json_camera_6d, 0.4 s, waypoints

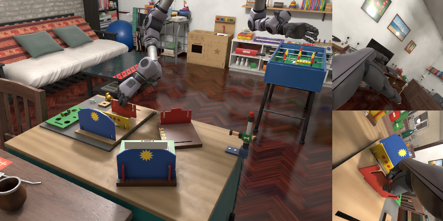R -210 -32 1301, -45 67 60, -46 40 -79, 1, tips 15 39 125, 21 55 125, 5 55 126, -11 40 61, -27 38 55. L 614 -348 1194, -26 59 -76, -94 4 35, 96, tips 15 12 123, 26 -105 124, 5 -106 125, -16 -106 122, -40 -102 103. Base. Camera 1443, 2 -89 -46
{"right": {"position": [-0.210, -0.032, 1.301], "rotation": [0.767, 0.628, -0.130, -0.460, 0.399, -0.793], "gripper": 0.001, "thumb": [0.015, 0.039, 0.125], "index": [0.021, 0.055, 0.125], "middle": [0.005, 0.055, 0.126], "ring": [-0.011, 0.040, 0.061], "little": [-0.027, 0.038, 0.055]}, "left": {"position": [0.614, -0.348, 1.194], "rotation": [-0.233, -0.803, -0.548, -0.938, 0.037, 0.346], "gripper": 0.096, "thumb": [0.015, 0.012, 0.123], "index": [0.026, -0.105, 0.124], "middle": [0.005, -0.106, 0.125], "ring": [-0.016, -0.106, 0.122], "little": [-0.040, -0.102, 0.103]}, "base": [0.000, 0.000, 0.000]}

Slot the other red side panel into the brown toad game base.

{"right": {"position": [-0.209, -0.048, 1.292], "rotation": [0.765, 0.632, -0.123, -0.460, 0.402, -0.792], "gripper": 0.000, "thumb": [0.017, 0.056, 0.119], "index": [0.020, 0.049, 0.123], "middle": [0.005, 0.046, 0.122], "ring": [-0.011, 0.041, 0.057], "little": [-0.027, 0.039, 0.052]}, "left": {"position": [0.614, -0.348, 1.195], "rotation": [-0.233, -0.803, -0.548, -0.938, 0.036, 0.345], "gripper": 0.096, "thumb": [0.015, 0.012, 0.123], "index": [0.026, -0.105, 0.124], "middle": [0.005, -0.106, 0.125], "ring": [-0.016, -0.106, 0.122], "little": [-0.040, -0.102, 0.103]}, "base": [0.000, 0.000, 0.001]}
